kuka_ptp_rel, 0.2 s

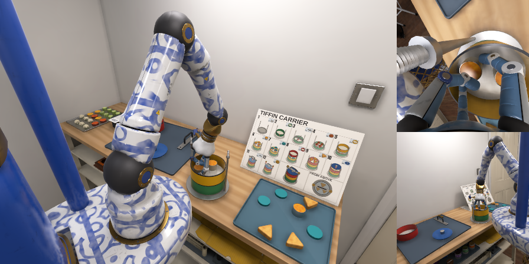R joints -21 29 -9 125 31 41 28, 364 136 104, -23 22 -95, 71 -63 -32, 54, tips 0 23 115, 36 20 147, -36 21 146. Torso joints 580. Base. Camera -42 -384 648, 55 68 -50, 78 -63 0

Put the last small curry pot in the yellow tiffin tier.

PTP_REL {A1 -0.05, A2 -0.13, A3 -0.06, A4 -0.02, A5 -0.08, A6 0.13, A7 0.10}
SET_thumb({thumb_x 0.0, thumb_y -0.5, thumb_z -1.0})
